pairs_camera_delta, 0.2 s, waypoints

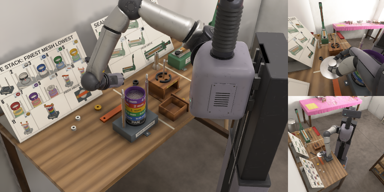R -120 -67 1428, -16 4 99, 98 -12 16, 11, tips 12 24 104, 14 56 105, 5 38 53, -8 36 47. Base. Camera 1054, 1 -76 -65

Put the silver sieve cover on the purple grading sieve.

position x=+33 y=-10 z=-66 rotation rx=+0.5 ry=-4.6 rz=-4.7 grip=-11 thumb thumb_x=+3 thumb_y=+20 thumb_z=-7 index index_x=+2 index_y=-20 index_z=-7 middle middle_x=+0 middle_y=+0 middle_z=+0 ring ring_x=+0 ring_y=-1 ring_z=+1 | base forward=+0 left=+0 turn_left=+0.0
